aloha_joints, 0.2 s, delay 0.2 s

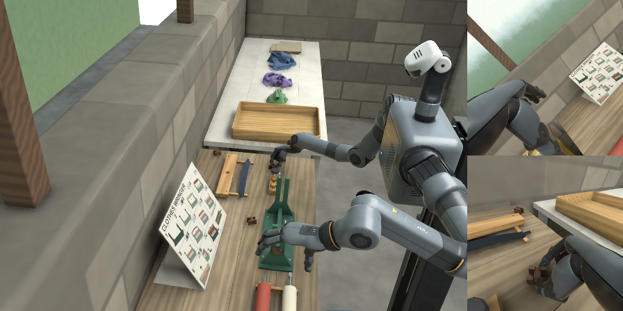R joints 10 17 38 63 28 -44 16, 512 -582 23, 35 36 -87, 60 -80 -8, 10, tips 15 27 123, 25 63 125, 6 44 72, -13 40 64. L joints -40 68 59 123 97 -61 -10, 432 499 473, 28 -6 -96, -93 24 -29, 96, tips 17 13 122, 29 -106 123, 6 -107 125, -18 -107 121. Torso joints 790. Base. Camera 455 1258 1225, 12 -84 -53, -99 -16 2
[-0.696, 1.182, 1.031, 2.143, 1.687, -1.065, -0.166, 1.00, 0.017, 0.013, 0.122, 0.029, -0.106, 0.123, 0.006, -0.107, 0.125, -0.018, -0.107, 0.121, 0.181, 0.295, 0.665, 1.106, 0.491, -0.764, 0.271, 0.11, 0.015, 0.027, 0.123, 0.025, 0.063, 0.125, 0.006, 0.044, 0.072, -0.013, 0.040, 0.064, 0.790, 0.000, 0.000, 0.000]

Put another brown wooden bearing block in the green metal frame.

[-0.696, 1.181, 1.031, 2.143, 1.687, -1.065, -0.167, 1.00, 0.017, 0.013, 0.122, 0.029, -0.106, 0.123, 0.006, -0.107, 0.125, -0.018, -0.107, 0.121, 0.155, 0.278, 0.670, 1.239, 0.453, -0.857, 0.327, 0.00, 0.020, 0.044, 0.119, 0.024, 0.046, 0.119, 0.006, 0.044, 0.068, -0.013, 0.040, 0.060, 0.790, 0.000, 0.000, 0.000]
